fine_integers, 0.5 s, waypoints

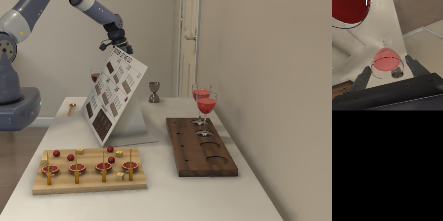R 493 422 955, 31 -3 -95, 10 99 1, 88. Base. Camera 500 -1331 1348, 9 95 -31, 100 -8 3
49295,42227,95538,1483,28235,-140,8814,0,0,0

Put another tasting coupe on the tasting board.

49284,42169,93784,1547,28185,-97,8814,4,8,0
